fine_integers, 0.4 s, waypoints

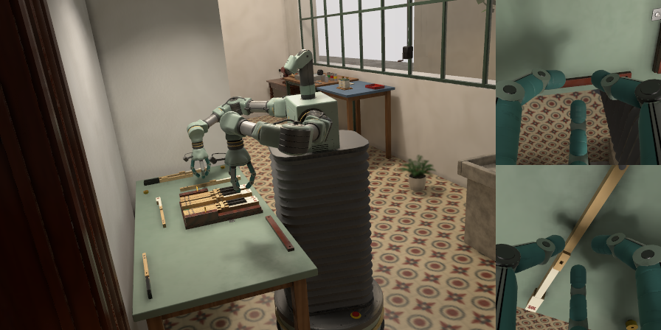R 553 -307 69, 0 0 -100, 18 -98 0, 31, tips 0 -24 146, 20 12 146, -21 12 146. L 370 332 220, 0 0 -100, 52 -85 0, 31, tips 0 24 147, 20 -12 147, -21 -12 147. Base. Camera 395 1760 771, -4 -95 -31, -99 8 -12
55284,-30735,6877,-31253,-2895,-6,3145,0,-2408,14631,2028,1180,14629,-2052,1171,14628,37024,33177,22046,-30250,-8474,-3,3148,0,2362,14667,2020,-1205,14679,-2084,-1207,14659,0,0,0

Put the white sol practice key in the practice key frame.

55441,-31178,1671,-31252,-2889,2,3127,0,-2418,14631,2034,1194,14625,-2059,1185,14624,37016,33158,22049,-30255,-8475,-1,3144,0,2371,14667,2033,-1206,14715,-2038,-1194,14702,1,-2,-1
